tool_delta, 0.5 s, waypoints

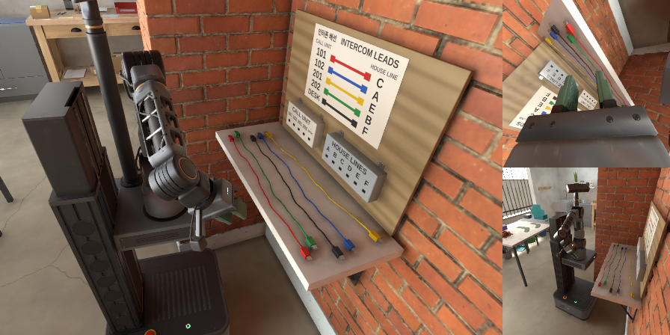R -16 499 496, 61 75 27, -79 59 14, 31. Base. Camera 679, 3 59 80, 100 -5 0

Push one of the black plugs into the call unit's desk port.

R418454601479500425500 B500500500
